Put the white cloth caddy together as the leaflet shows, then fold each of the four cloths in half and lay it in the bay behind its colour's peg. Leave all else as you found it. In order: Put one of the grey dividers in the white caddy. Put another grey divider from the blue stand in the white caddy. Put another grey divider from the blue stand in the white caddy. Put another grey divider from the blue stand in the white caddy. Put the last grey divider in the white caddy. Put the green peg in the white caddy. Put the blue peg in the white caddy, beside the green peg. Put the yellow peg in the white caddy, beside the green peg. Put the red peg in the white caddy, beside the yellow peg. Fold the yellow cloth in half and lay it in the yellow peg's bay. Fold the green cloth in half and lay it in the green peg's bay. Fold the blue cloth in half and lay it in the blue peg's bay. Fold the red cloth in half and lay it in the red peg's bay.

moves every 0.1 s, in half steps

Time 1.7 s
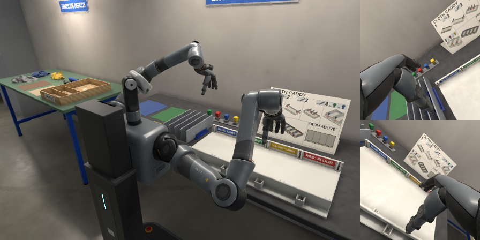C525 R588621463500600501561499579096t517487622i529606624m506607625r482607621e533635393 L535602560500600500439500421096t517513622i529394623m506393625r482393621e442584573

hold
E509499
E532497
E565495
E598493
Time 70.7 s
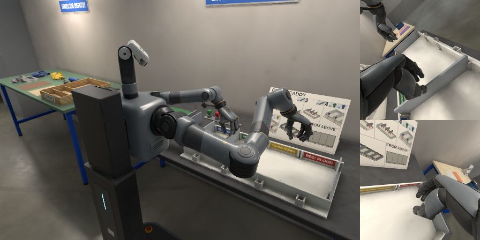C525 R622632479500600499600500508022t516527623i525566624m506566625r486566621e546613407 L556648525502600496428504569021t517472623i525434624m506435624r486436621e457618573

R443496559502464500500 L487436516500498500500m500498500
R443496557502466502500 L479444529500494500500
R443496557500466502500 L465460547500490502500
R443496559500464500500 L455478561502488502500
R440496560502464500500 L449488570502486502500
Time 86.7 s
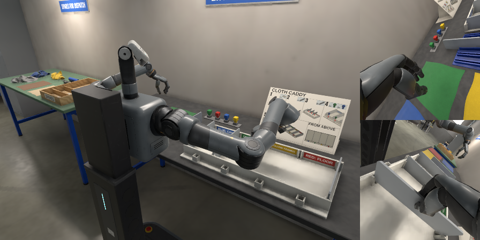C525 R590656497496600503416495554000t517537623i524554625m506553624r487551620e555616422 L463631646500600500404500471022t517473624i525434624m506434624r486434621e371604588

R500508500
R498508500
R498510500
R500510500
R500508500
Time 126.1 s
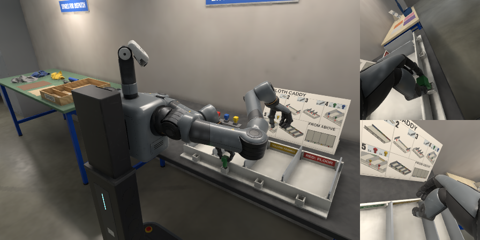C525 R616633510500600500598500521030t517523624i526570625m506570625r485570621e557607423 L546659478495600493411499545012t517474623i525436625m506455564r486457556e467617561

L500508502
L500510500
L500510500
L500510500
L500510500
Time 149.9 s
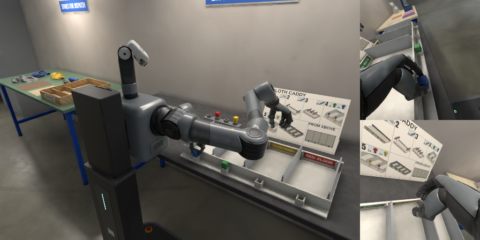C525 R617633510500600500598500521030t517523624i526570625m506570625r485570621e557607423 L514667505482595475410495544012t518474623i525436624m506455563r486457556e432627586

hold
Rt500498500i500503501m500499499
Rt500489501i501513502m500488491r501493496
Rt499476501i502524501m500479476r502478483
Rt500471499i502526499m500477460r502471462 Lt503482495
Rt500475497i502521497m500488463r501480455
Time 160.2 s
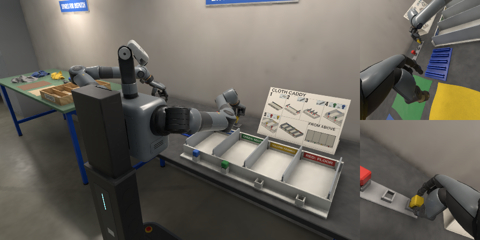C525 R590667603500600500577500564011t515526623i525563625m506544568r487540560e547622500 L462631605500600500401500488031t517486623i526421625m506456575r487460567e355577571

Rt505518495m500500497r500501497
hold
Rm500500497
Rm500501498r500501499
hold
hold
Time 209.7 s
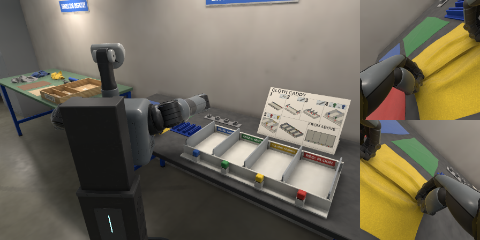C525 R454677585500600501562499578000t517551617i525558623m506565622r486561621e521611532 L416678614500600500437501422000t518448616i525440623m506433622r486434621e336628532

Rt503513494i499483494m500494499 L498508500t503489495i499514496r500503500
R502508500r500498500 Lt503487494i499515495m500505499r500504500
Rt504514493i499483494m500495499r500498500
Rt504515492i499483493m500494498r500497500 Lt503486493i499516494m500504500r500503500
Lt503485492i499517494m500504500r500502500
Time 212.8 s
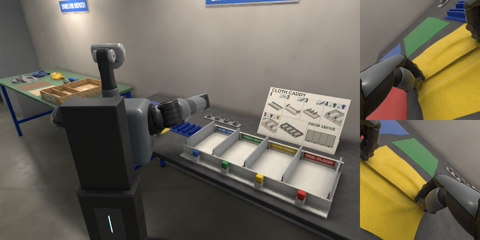C525 R454675585500600500562500578000t515553617i524554623m506562623r487556621e521610532 L416676614500600500438500422000t516446618i524443624m506441622r487444621e336628532

R502474500 L500472500
R500468500 L500468500
R500466500 L500466500
R502468500 L500466500
R502468500 L500468500
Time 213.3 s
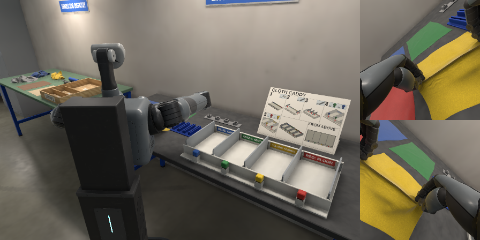C525 R454667585500600500562500578000t515553617i524553623m506562623r487556621e522607532 L416667614500600500438500422000t516446618i524443624m506441622r487445621e335624533

R500466500e502478502 L500468500
R500466500 L500466500
R500468500 L498466500
R500468500 L500466500
R500466500500502500500 L500468500
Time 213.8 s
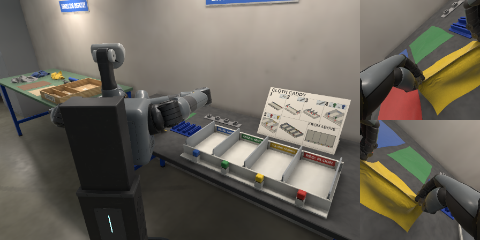C525 R454657585500600500562500578000t515553617i524553623m506562623r487556621e523602532 L416658614500600500438500422000t516446618i524443624m506441622r487445621e334621535

R502468500 L500466500
R502468500 L500466500500500502500
R500466500 L498468500
R500466500 L500468500
R502468500 L500466500
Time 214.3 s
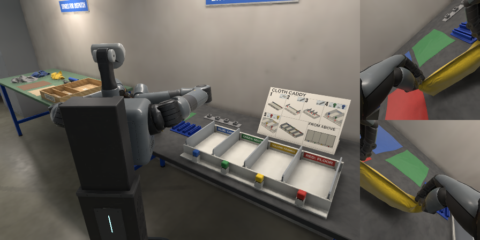C525 R454648585500600500563500578000t515553617i524553623m506562623r487556621e523599532 L416649614499600500438500422000t516446618i524443624m506441622r487445621e334617536

R502468500e502480500 L500466500
R500466500e500476500 L500466500
R500466500e498468498 L500466500
R500470498498500498500e498460498 L498468500e500484506
R500468500e502466498 L498468500
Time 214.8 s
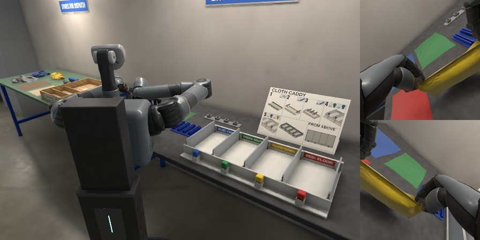C525 R454639585500600499563500578000t515553617i524553623m506562623r487556621e523591532 L416640614499600500438500422000t516446618i524443624m506441622r487445621e335613537

R500470500e502474498 L500470500
R502480498e498478498 L500480500
R502482500e500474496 L500480502
R500486500e502478496 L498486500498500500500
R500492500e500488498
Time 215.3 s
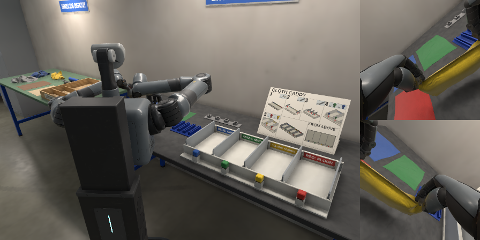C525 R454634585500600499563501578000t515553617i524553623m506562623r487556621e523584531 L415635614499600499438499422000t516446618i524443624m506441622r487445621e335610538

hold
L500500500
hold
hold
hold
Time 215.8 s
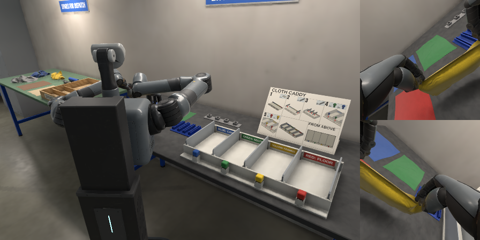C525 R454634585500600499563501578000t515553617i524553623m506562623r487556621e523584531 L415635614499600499438499422000t516446618i524443624m506441622r487445621e335610538

hold
hold
hold
hold
hold
hold
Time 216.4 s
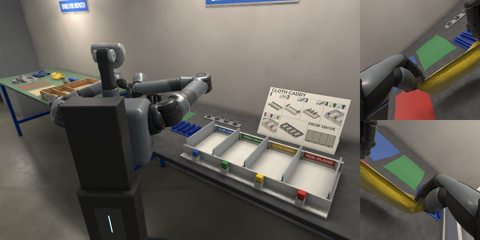C525 R454634585500600499563501578000t515553617i524553623m506562623r487556621e523584531 L415635614499600499438499422000t516446618i524443624m506441622r487445621e335610538

hold
hold
R492494501 L492494503
R484490501 L484490503
R474484504500502500500 L474484506
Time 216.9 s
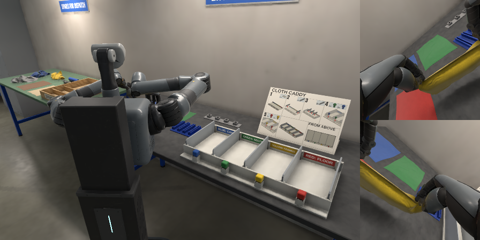C525 R452632586500600499563501578000t515553617i524553623m506562623r487556621e522584532 L413633615499600499437499422000t516446618i524443624m506441622r487445621e334609538

R466482504e467478514 L468480508500502500500
R464480505500502500500e465462510 L465478508502504500500
R464478505500502500500e463458509 L465478508
R464478505500502500500e460460507 L465478508500502500500
R464478504502502500500e461472509 L465478508500502500500
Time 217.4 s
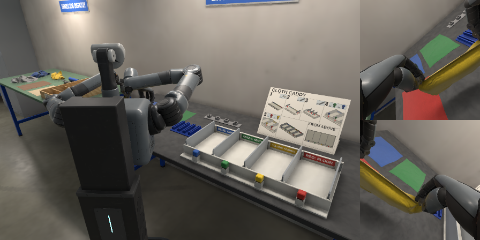C525 R442626587500600499565501576000t515553617i524553623m506562623r487556621e512575535 L404627617499600500436500424000t516446618i524443624m506441622r487445621e331606536

R462478505502502500500e463484511 L466478508500502500500
R462478505500502500500e460476507 L465478508500502500500
R464478504500502500500e458466501 L465478508500502500500
R464478504500502500500e460472501 L465478508500502500500
R464478504500502500500 L465476508500502500500
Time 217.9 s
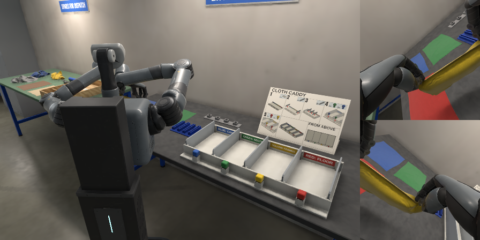C525 R431620589500600499566500575000t514553617i524553623m506562623r487556621e501568536 L394621619500600500434500425000t516446618i524443624m506441622r487445621e328603534

R466480504500502500500e464484503 L468480508500502500500
R474484504502502500500e470476496 L474484508500502500500
R482488503e476480496 L482488505
R490494501e488490497 L490494501
hold
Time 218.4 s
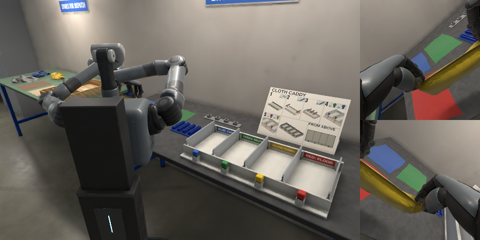C525 R426617590500600500567500574000t514553617i524553623m506562623r487556621e493564536 L389618621500600500433500426000t516446618i524443624m506441622r487445621e327602533

hold
hold
hold
B500500498
B501500493
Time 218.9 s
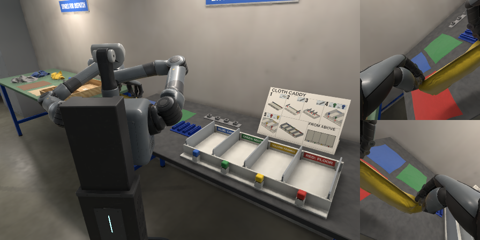C525 R426617590500600500567500574000t514553617i524553623m506562623r487556621e493564536 L389618621500600500433500426000t516446618i524443624m506441622r487445621e327602533

B501500485
B502500477
R504500500 L504500502 B503500471
B504500465
B504500459
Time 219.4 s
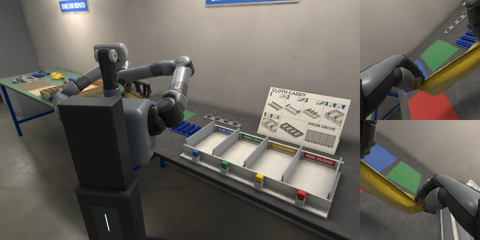C525 R440617591500600500575500567000t514553617i524553623m506562623r487556621e501564531 L407618626500600500426500433000t516446618i524443624m506441622r487445621e335602543

R502500500 L502498500 B504500452
R504500497500502500500 L502498500502502500500 B505500447
R503498497 B506500442
L502500499500500500500 B506500437
B506500432
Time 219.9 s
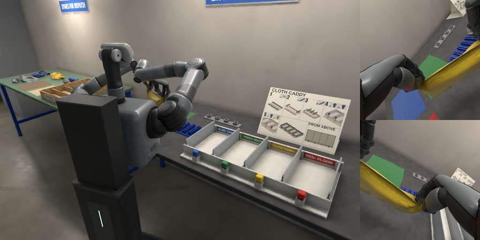C525 R471617587500600500588500548000t514553617i524553623m506562623r487556621e516564517 L446618629500600500413500451000t516446618i524443624m506441622r487445621e356602563

R502500499 B507499429
B508499425
B508499421
L502500499 B508499419
B508499418
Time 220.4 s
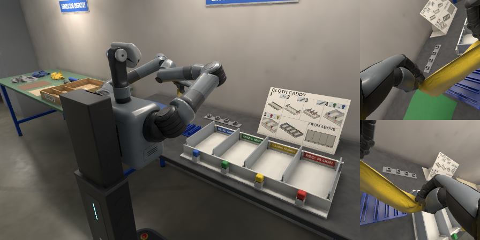C525 R509617573500600500598500521000t514553617i524553623m506562623r487556621e532564493 L498618620500600500402500479000t516446618i524443624m506441622r487445621e392602583

B508499417
B508499416
L501498499 B508499416
B508499418
B508499419
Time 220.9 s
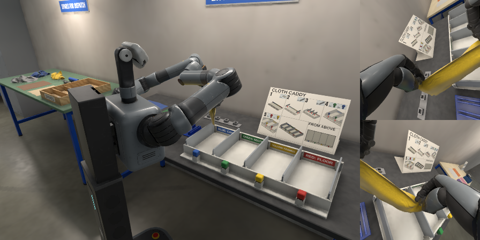C525 R544617546500600500599500489000t514553617i524553623m506562623r487556621e540564463 L548618594500600500401500510000t516446618i524443624m506441622r487445621e436602592

B508499420
B508499422
B507499426
L498500499 B506499430
B506499434
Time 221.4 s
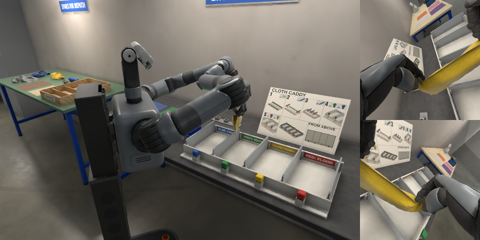C525 R567617513500600500592500461000t514553617i524553623m506562623r487556621e539564434 L584618558500600500408500538000t516446618i524443624m506441622r487445621e477602588

L497498501 B506499438
B506499443
L500500502 B505499449
B504499455
B504500461
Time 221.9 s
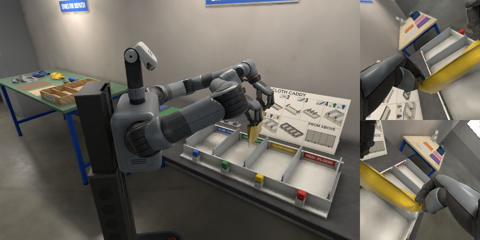C525 R577617486500600500582500443000t514553617i524553623m506562623r487556621e533564414 L602618527500600500417500556000t516446618i524443624m506441622r487445621e505602578

R496498502 L496498502 B503500467
Ri499485493 B502500473
B502500479
R498500502 B502500487
R500500504r500499500 L500500504 B501500494
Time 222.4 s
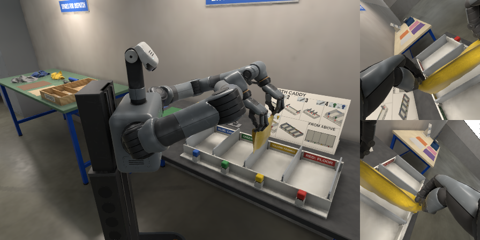C525 R579617476500600500578500437000t514553617i524552623m506562623r487556621e530564405 L608618514500600500422500563000t516446618i524443624m506441622r487445621e516602571

hold
hold
L498498500
hold
R500500498
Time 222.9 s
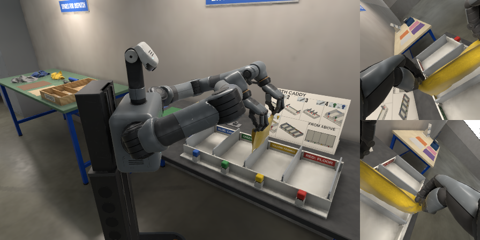C525 R579617476500600500578500437000t514553617i524552623m506562623r487555621e530564406 L608618515500600500422500563000t516446618i524443624m506441622r487445621e517602571

hold
hold
hold
hold
hold
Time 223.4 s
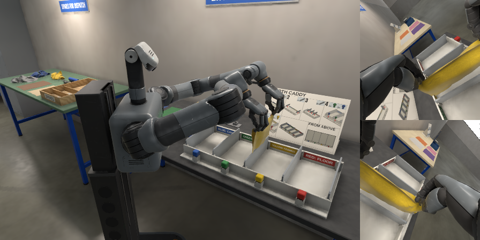C525 R579617476500600500578500437000t514553617i524552623m506562623r487555621e529564406 L608618515500600500422500563000t516446618i524443624m506441622r487445621e517602571

hold
hold
hold
hold
hold
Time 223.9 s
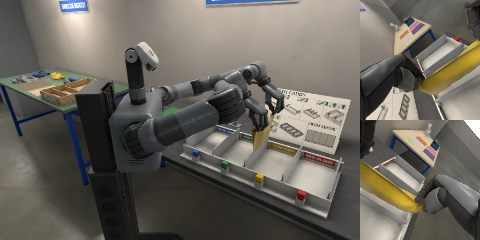C525 R579617476500600500578500437000t514553617i524552623m506562623r487555621e529564406 L608618515500600500422500563000t516446618i524443624m506441622r487445621e517602571

hold
hold
hold
hold
R500504500 L500504500
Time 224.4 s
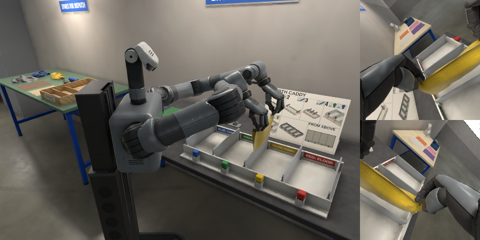C525 R579617476500600500578500437000t514553617i524552623m506562623r487555621e530564406 L608618515500600500422500563000t516446618i524443624m506441622r487445621e517602571

R500508500 L500508500
R500512500 L502512500
R500514500 L502514500
R500518500 L502518500
R500520500 L502520500
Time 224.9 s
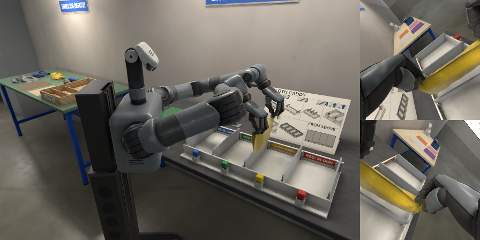C525 R579621476500600500578500437000t514553617i524552623m506562623r487555621e530565406 L608622515500600500422500563000t516446618i524443624m506441622r487445621e516603571

R502520500 L502520500
R502520500 L502520500
R502520500 L502520500500502500500
R500520500 L502520500
R500520500 L500520500
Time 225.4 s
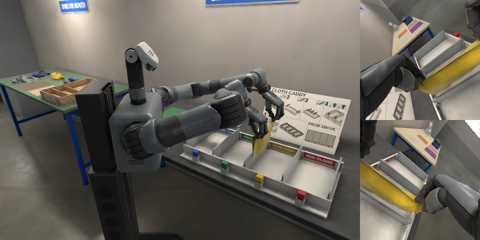C525 R580627476500600500578500437000t514553617i524552623m506562623r487555621e531568406 L609628515500600500423500563000t516446618i524443624m506441622r487445621e516606572

R498520500 L498520500
R498518500 L498518502
R498520502 L498518502
R496520502 L498520502
R496520502 L498520502
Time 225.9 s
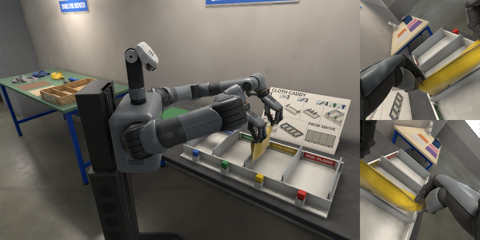C525 R579633477500600500577500437000t514553617i524552623m506562623r487555621e532570407 L608634515500600500423500563000t516446618i524443624m506441622r487445621e514608572

R498518502 L498520502
R498520502 L498520502
R496520500e500500502 L498520502
R496520500500500502500 L496520502
R498518502 L496518502
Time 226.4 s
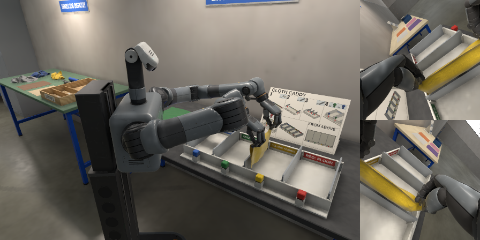C525 R579638477500600500577500437000t514553617i524552623m506562623r487555621e533572408 L608639516500600500423500563000t516446618i524443624m506441622r487445621e513610573

R498520502 L498518502
R500520500 L502520500
R500520496 L502520496
R504518494500500498500 L504518494
R506514494 L508516494
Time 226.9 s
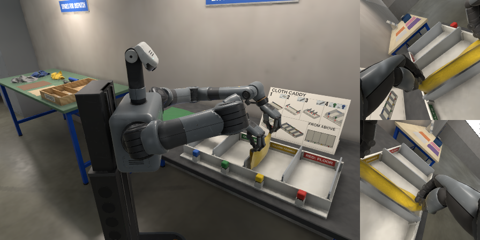C525 R579643477501600500578499437000t514553617i524552623m506562623r487555621e534575408 L608644515500600500423500563000t516446618i524443624m506441622r487445621e513613573

R508514492498500498500 L510516494498500498500
R510516492 L510514492
R510516492498500498500 L510514492498500498500
R510514492498500496500 L510514492498500496500
R510514492498500496500 L510516492498498496500
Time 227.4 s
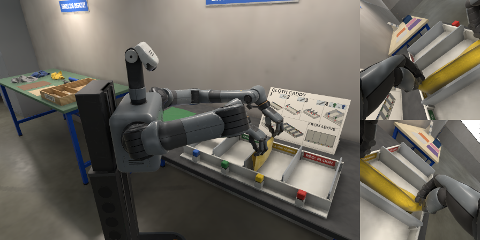C525 R582648474503600498578496437000t514553617i524552623m506562623r487555621e534577408 L611649513503600498423503563000t516446618i524443624m506441622r487445621e514615571

R510514490 L510514492498500496500
R508512490498500498500 L510512492498500496500
R508510492498500496500 L508512492498500496500
R506510494 L506510494498500498500
R504508496498500498500 L504506496498500498500
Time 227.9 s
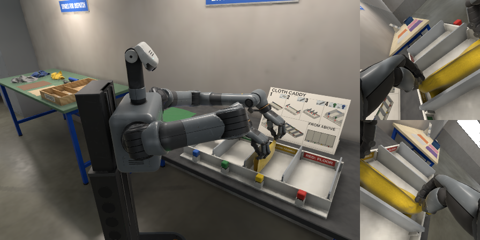C525 R584651472505600496577494437000t514553617i524552623m506562623r487555621e535578407 L614652511505600496423507563000t516446618i524443624m506441622r487445621e515617570

hold
hold
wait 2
R500500500 L502500500
R502502498 L504504498
R504506496498500498500 L506506496498500498500
